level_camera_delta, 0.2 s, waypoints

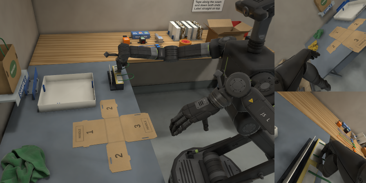R -83 744 1271, 0 100 0, -19 0 98, 0, tips 17 39 106, 19 54 108, 7 45 63, -10 43 56, -22 42 51. L 208 535 549, 0 100 0, 100 0 4, 96, tips 15 12 123, 21 -106 124, 4 -106 125, -13 -107 122, -28 -104 102. Base. Camera 799, 3 58 82, 100 -5 0

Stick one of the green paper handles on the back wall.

R501487494500500500501t500505497i501495497m500500500r500500500l500500500 L500500500t500499501m500500500 B500500500
